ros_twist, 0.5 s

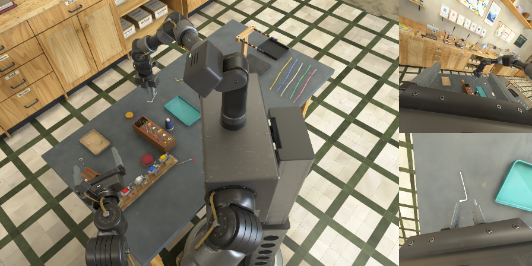R 390 -662 62, 0 -1 -100, -94 33 0, 26. L 447 15 489, 35 -94 -7, -92 -35 17, 110. Base. Camera 133 531 1292, 1 -60 -80, -100 4 -4

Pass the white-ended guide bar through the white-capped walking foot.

right_twist: {linear: {x: -0.008, y: -0.010, z: -0.069}, angular: {x: 0.02, y: 0.01, z: 0.00}}
right_gripper: {position: 0.018}
left_twist: {linear: {x: 0.000, y: 0.000, z: 0.000}, angular: {x: 0.00, y: 0.00, z: 0.00}}
left_gripper: {position: 0.110}
cmd_vel: {linear: {x: 0.000, y: 0.000}, angular: {z: 0.000}}
